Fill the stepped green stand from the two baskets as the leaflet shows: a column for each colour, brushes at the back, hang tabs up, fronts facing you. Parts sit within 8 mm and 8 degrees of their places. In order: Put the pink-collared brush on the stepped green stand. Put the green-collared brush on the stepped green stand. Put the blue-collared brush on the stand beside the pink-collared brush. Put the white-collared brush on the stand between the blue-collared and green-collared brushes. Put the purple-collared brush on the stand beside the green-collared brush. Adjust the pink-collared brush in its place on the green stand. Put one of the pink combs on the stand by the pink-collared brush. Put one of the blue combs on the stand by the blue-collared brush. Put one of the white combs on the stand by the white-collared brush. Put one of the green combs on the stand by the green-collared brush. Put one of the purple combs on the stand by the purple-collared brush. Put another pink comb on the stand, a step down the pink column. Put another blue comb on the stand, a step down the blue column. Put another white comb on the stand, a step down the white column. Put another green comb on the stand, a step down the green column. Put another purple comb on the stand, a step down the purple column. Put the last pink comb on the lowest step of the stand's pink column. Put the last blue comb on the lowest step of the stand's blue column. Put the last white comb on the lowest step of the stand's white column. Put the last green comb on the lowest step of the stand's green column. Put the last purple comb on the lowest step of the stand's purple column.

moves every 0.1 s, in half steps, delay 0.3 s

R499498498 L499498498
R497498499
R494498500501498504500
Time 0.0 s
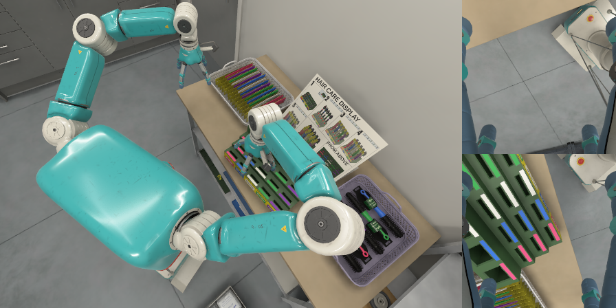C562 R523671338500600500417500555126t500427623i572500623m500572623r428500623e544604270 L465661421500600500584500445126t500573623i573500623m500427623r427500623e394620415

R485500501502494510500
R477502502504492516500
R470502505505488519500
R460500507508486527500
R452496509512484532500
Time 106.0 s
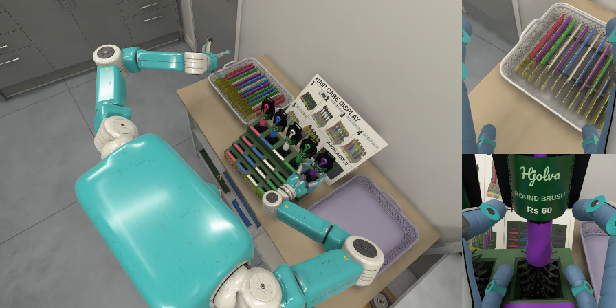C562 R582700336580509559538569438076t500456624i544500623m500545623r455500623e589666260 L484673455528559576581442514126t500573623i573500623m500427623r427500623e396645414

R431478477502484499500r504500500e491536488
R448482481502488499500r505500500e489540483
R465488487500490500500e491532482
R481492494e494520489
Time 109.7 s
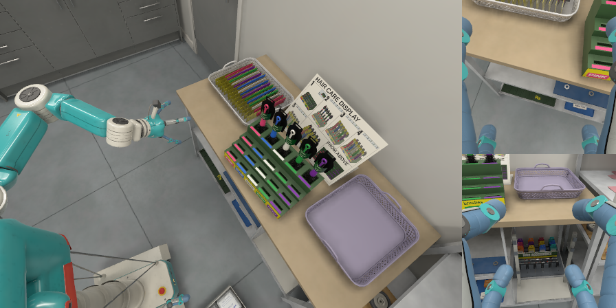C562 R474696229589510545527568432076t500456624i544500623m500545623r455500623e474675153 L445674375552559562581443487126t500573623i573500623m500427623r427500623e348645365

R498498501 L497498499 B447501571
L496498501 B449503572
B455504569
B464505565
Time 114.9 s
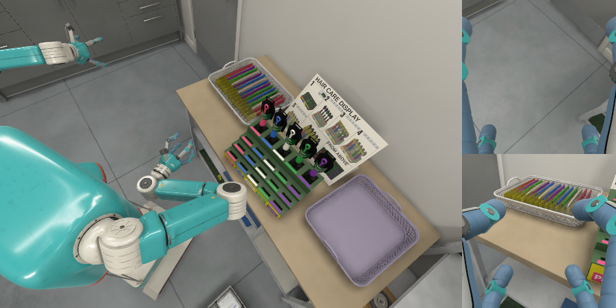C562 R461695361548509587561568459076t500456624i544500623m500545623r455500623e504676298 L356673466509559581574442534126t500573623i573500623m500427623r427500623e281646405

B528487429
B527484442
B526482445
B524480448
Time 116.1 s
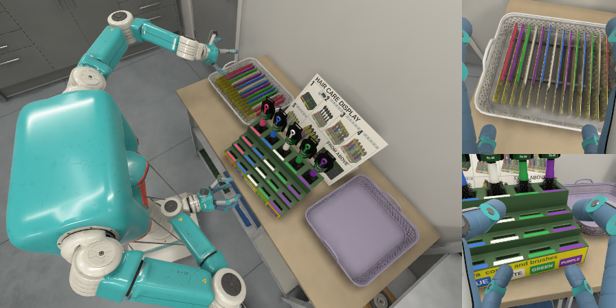C562 R506695314594509534519568430076t500456624i544500623m500545623r455500623e498676238 L496673462560559555578442476126t500573623i573500623m500427623r427500623e399646465

L496498500 B510465505
R498496501 B507465512
hold
hold
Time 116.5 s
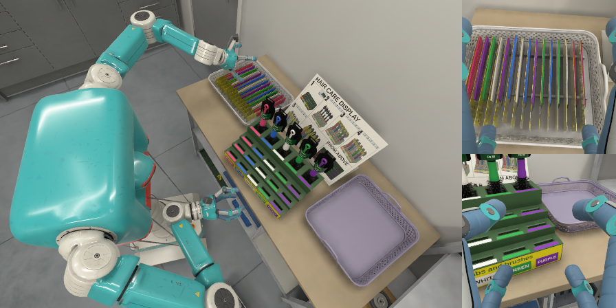C562 R510696305597509525512568428076t500456624i544500623m500545623r455500623e493676231 L513673454565559549576443469126t500573623i573500623m500427623r427500623e418646466

hold
L502498499
L500498500500498500500
hold
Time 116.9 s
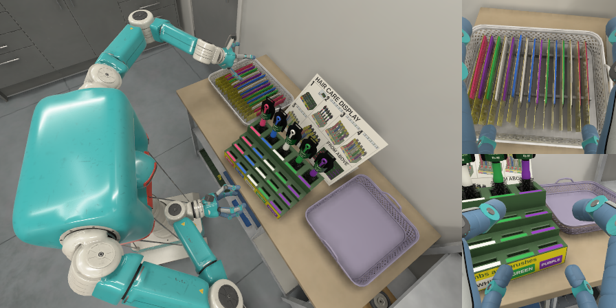C562 R510695308596509527514568428076t500456624i544500623m500545623r455500623e496676233 L510673456564559550576442470126t500573623i573500623m500427623r427500623e415645467

hold
hold
B500500500
B505500500
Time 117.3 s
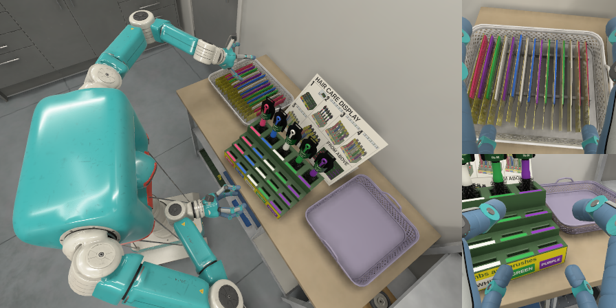C562 R510695308596509527514568428076t500456624i544500623m500545623r455500623e496676233 L511673456563559551576442471126t500573623i573500623m500427623r427500623e415646466

B518500503
B526500508
B522501513
hold
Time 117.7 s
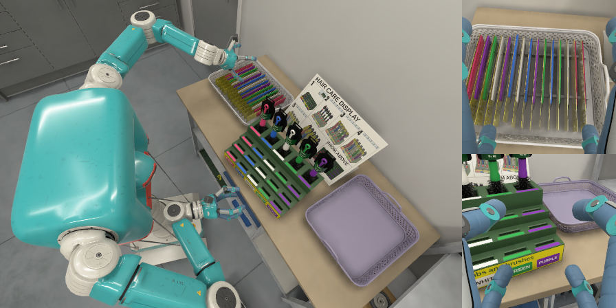C562 R509695306596509525513568428076t500456624i544500623m500545623r455500623e495676232 L511673455564558550576442470126t500573623i573500623m500427623r427500623e417646466

hold
hold
hold
hold
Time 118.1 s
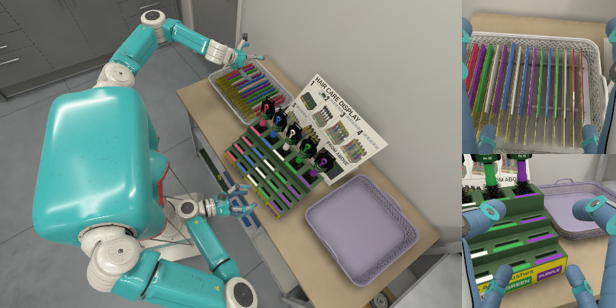C562 R520696310596509527513568428076t500456624i544500623m500545623r455500623e504675234 L520674458563559551577443471126t500573623i573500623m500427623r427500623e422646468

hold
hold
hold
hold
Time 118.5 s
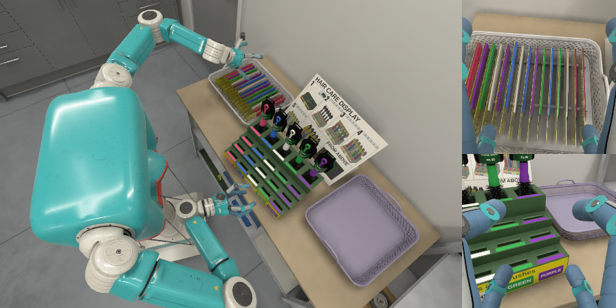C562 R519696310596509527514568428076t500456624i544500623m500545623r455500623e504676235 L519674458563559551577443471126t500573623i573500623m500427623r427500623e422646468

hold
R499496520500496500500i499500500m500499500r501500500e496512506 L488508513494500507500t500493500i493500500m500507500r507500500 B500500500
R501498542501492502500e495522515 L477524530489502515500t500488500i488500500m500512500r512500500
R506500568501486502500e501516532 L468542551483502523500t500489500i489500500m500511500r512500500
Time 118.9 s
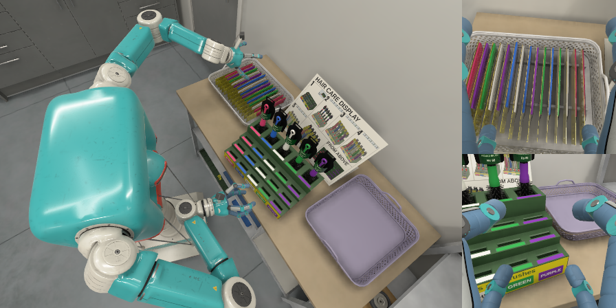C562 R519696310596509527514568428076t500456624i544500623m500545623r455500623e504675235 L518673458563559551577443471126t500573623i573500623m500427623r427500623e422646468

R510500588501482502500m500499500 L460556564478502532500t500491500i489500500m500511500r511500500
R511498605501478502500 L455562573474502538500t500494500i489500500m500511500r511500500
R510498612501476502500 L451566576472504538500t500495500i489500500m500511500r511500500
R510498614503476501500 L450568578470504539500t500495500i489500500m500511500r511500500
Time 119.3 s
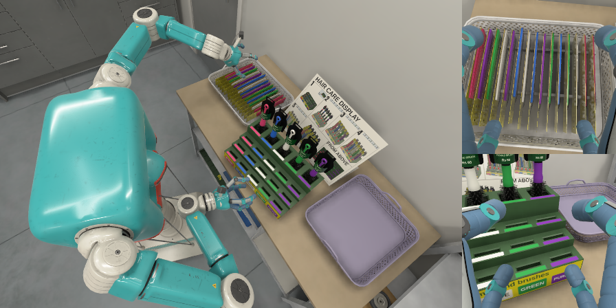C562 R519696318594510532517569429075t500456624i544500623m500545623r456500623e504678238 L514679464557569545582449475111t500562623i562500624m500438624r438500624e418644469

R510500614502476499500 L450570578470504539500t500494500i489500500m500511500r511500500
R512500613504476499500 L450572578470504539500t500493500i489500500m500511500r511500500
R512500613505476496500 L452572578472504538500t500492500i488500500m500511500r512500500
R513500615505476496500 L459572567476504533500t500491500i488500500m500512500r512500500
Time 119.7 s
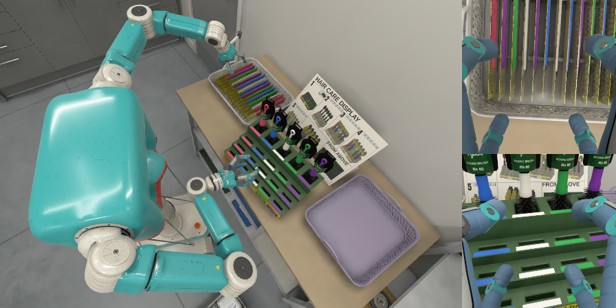C562 R522696342588510547528570434075t500456624i544500623m500544623r456500623e506678252 L504694480535590528593470481092t500555624i550500623m500450623r450500623e413643470

R512500613504476494500 L468572551480504527500t500491500i488500500m500512500r512500500
R511500603506478493500 L481562529487502518500t500489500i487500500m500513500r513500500
R510502590506482493500 L492548512495500508500t500488500i487500500m500513500r513500500
R515504563505486496500 L494526502t500487499i487500499m500513499r513500499
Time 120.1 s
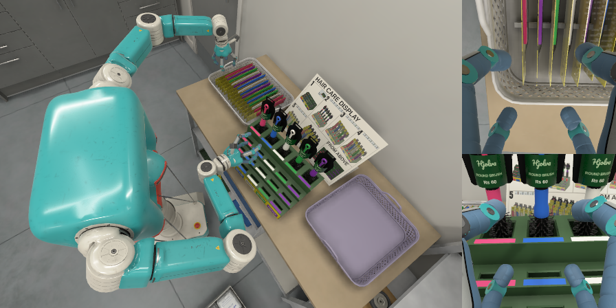C562 R525697367578507562540571442075t500456624i544500623m500544623r456500623e506676267 L493711495509599506598493483070t500546624i537500624m500462624r463500624e421650468

R518506538503492497500 Lt500487499i488500499m500512499
R513502517501496497500 Lt500487500i494500500m500506500r506500500
R504500505 Lt500488500i495500500m500505500r505500500
L500496500t500497499i495500498m500505498r505500498
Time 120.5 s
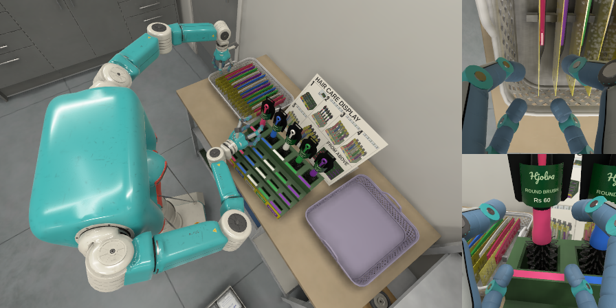C562 R528697387570501572550571450075t500456624i544500623m500544623r456500623e503676280 L491722499500600499598500482042t500532624i523500624m500477624r478500624e427657465

Lt500489494i480500489m500520489r521500489
Lt500498499i497500499m500503499r503500499
R510496503495498504500 Lt500489496i488500494m500512494r512500494
R520496508493498509500 Lt500485492i482500487m500519486r518500487
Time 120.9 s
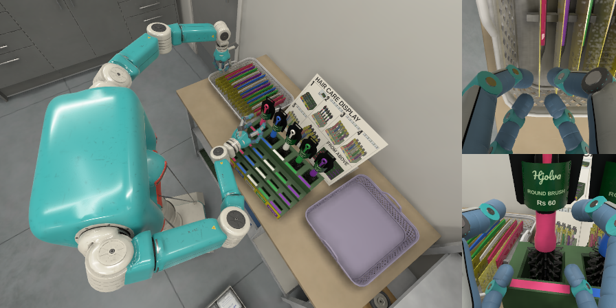C562 R530698389568500573552570451075t500456624i544500623m500544623r456500623e503676281 L491722499500600500598500482020t500518623i515500623m500485623r485500623e427657465

R524498512493498509500 Lt500503503i507500503m500494503r493500503
R520500514494498507500 Lt500505503i504500502m500497501r496500502
R516500515 Lt500506504i509500504m500493503r491500504
R512500515498500501500t500504500i496500500m500496500r504500500 Lm500495502r494500503
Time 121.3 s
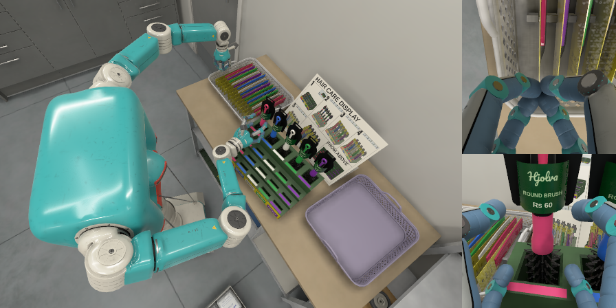C562 R533698390568504574550571450075t500456624i544500623m500544623r456500623e504674282 L491722499500600500598500482003t500509619i505500619m500493619r495500619e427657465

R508504510t500505500i495500500m500495500r505500500
R505506507t500505500i495500500m500495500r505500500
Rt500505500i495500500m500495500r505500500 Li501500501
R500500500t500506500i495500500m500495500r505500500
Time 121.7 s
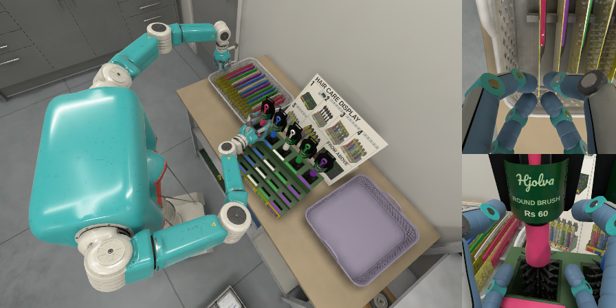C562 R537699393567508574548571448074t500456624i543500623m500544623r456500623e503672284 L491722499500600500598500482014t500515623i512500622m500487622r487500622e427657465

Rt500506500i495500500m500495500r505500500
R498498501t500506500i495500500m500499500r501500500
Rt500506500i495500500
Rt500506500i495500500r499500500
